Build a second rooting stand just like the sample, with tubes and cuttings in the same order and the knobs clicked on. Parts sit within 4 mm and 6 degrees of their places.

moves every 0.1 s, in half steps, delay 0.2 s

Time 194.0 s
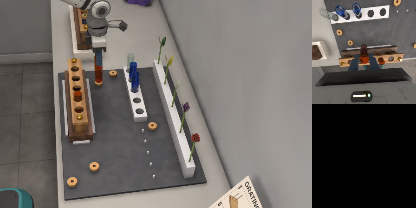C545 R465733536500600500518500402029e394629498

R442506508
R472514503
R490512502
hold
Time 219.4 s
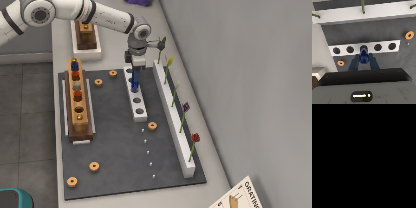C545 R503758546500600500519500402029e426664510

R481434480
R459450459
R440462439
R427470427
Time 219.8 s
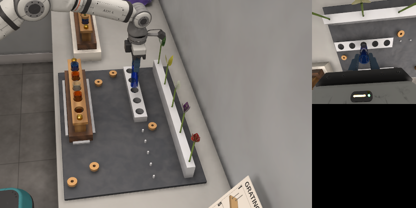C545 R502745545500600500519500402029e422657508

R421474423
R421474423
R423474422
R423476422
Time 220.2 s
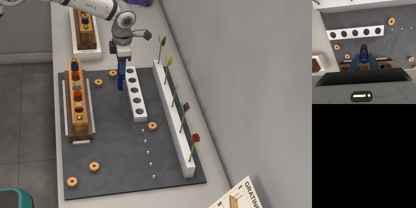C545 R488739531501600500519500402029e410640499

R421476423
R421476423
R424478424
R429482427
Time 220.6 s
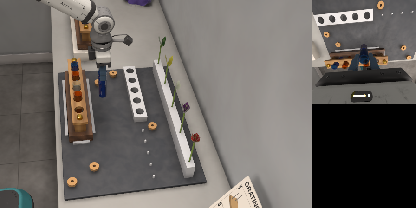C545 R471734515500600500519500402029e396628489

R445496443
R462508462
R483514481
R494510493
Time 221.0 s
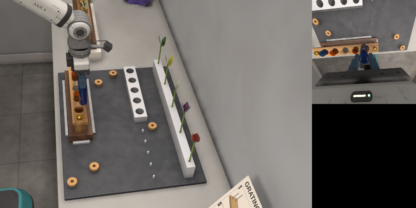C545 R457731500501600501519500402029e382620482

R500506498
R500502500
hold
hold
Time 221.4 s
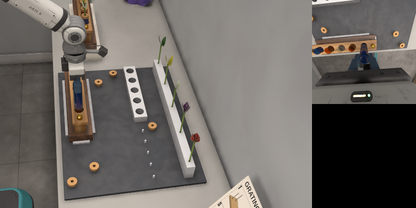C545 R454733498500600500519500402029e381620481

hold
R500508500
R500520500
R500528500
R500532500
R498544500
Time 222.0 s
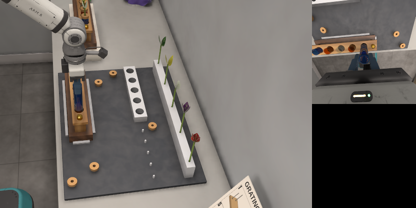C545 R454736498500600500519500402029e384621481

R498556500
R500558500
R500554500
R500548500
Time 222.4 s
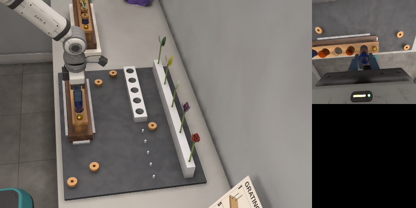C545 R454744498500600500519500402029e388623483

R500542500
R500532500
R498524500
hold
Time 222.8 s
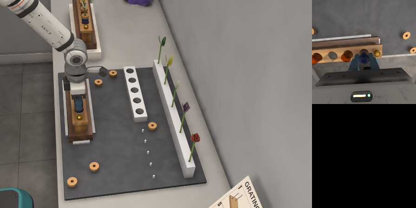C545 R454755498500600500519500402029e395626484

hold
R500502500
hold
R500502500500500500512
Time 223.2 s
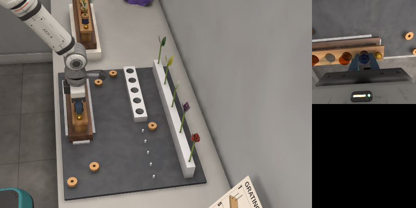C545 R454758498500600500519500402029e397628485

hold
hold
hold
hold
hold
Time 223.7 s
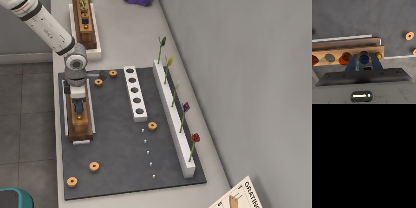C545 R454758498500600500519500402041e397628485

R500482500
R500464498
R500450492
R500448482500500500504
R503464460
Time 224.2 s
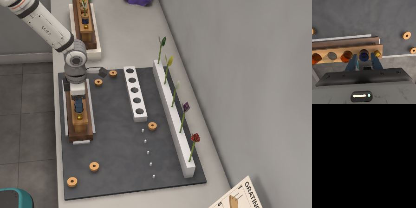C545 R454753498500600500519500402041e395626484

R502488440
R503512421
R504528408
R503536403
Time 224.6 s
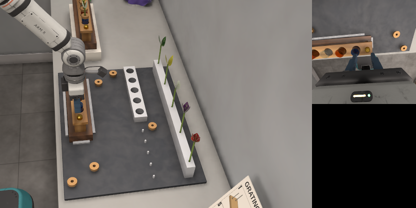C545 R455748486500600500519500402045e390623478

R502538401
R502540401
R502540401
R502542401
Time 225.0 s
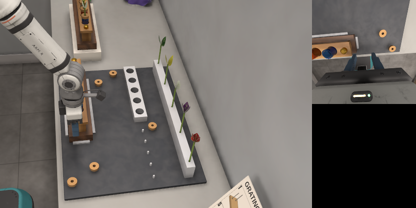C545 R455755468500600501519501402045e395625472

R505542402
R504546406
R504548415
R501544438
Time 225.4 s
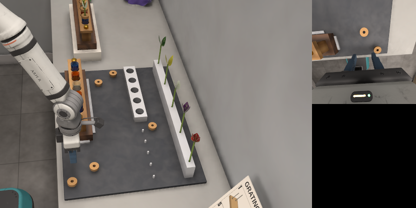C545 R456764448500600501519501402045e401630461

R501536463498500500500
R500524484
R501514494
hold
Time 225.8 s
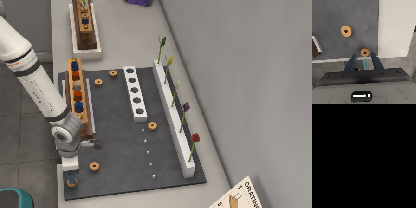C545 R456773436500600500519500402045e407636453

hold
hold
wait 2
R500516500
R500532500
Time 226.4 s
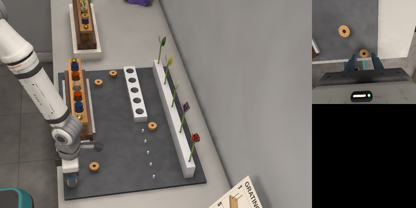C545 R456774436500600500519500402045e409637452

R500536500
R500528500
R498514500
hold
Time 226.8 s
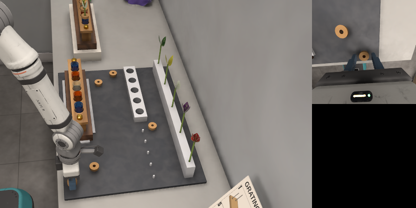C545 R456780436500600500519500402045e412641451

R500500500
R500500500500500500460
R500500500500500500460
R500500500500500500460
R500498500500500500465
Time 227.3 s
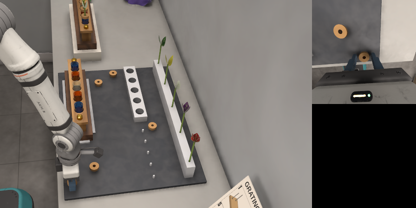C545 R456781436500600500519500402039e413642451

hold
hold
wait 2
R500484502
R500464508
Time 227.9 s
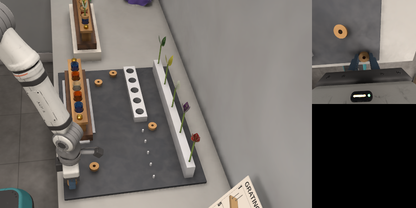C545 R456781436500600500519500402030e413642451

R498446533
R497440563
R496440585
R497444596
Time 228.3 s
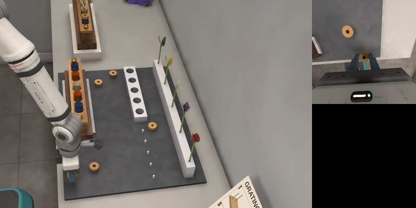C545 R456773440500600500519500402030e409637453

R497446597
R497446597
R495446598
R495446598
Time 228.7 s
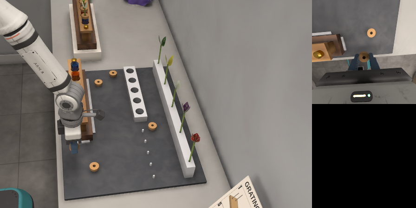C545 R455761460500600499519499402030e401629465

R498446599
R499448597
R499456595
R497468587
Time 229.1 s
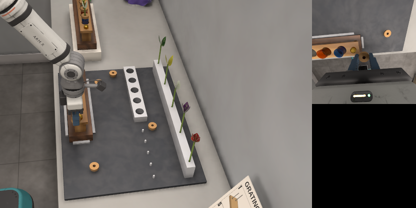C545 R455749483500600499519499402030e391623477

R498490566
R498508542
R498514519
R499512506
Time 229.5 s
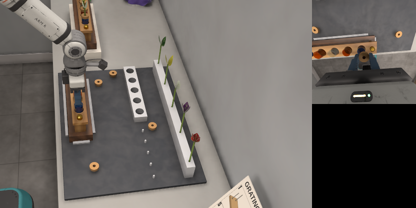C545 R454745496500600499519499402030e388623482

hold
hold
hold
R500500500
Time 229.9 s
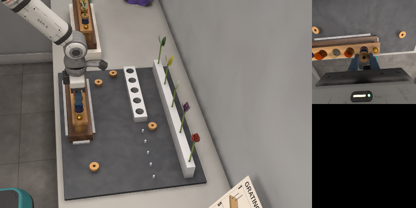C545 R454747498500600500519500402030e390624483

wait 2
R500508500
R500516502
R500522502
R500520500
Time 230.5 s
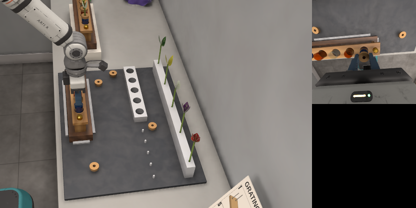C545 R454749498500600500519500402030e391624483

R498516499
R500512500
R500508500
hold
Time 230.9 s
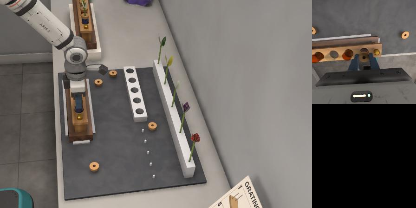C545 R454752498500600500519500402030e393625484

hold
hold
R500502500500500500513
hold
hold
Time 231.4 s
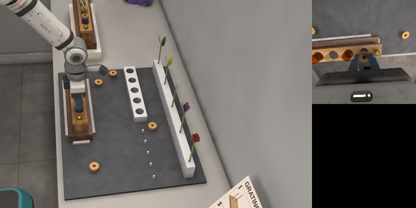C545 R454753498500600500519500402030e394626484

hold
hold
hold
hold
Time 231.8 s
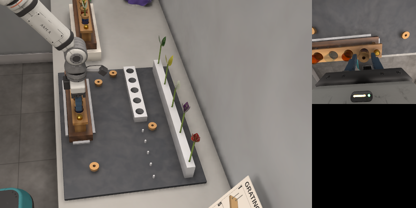C545 R454753498500600500519500402043e394626484

hold
R500482500
R501466498
R503460489
R509466477
R515482461
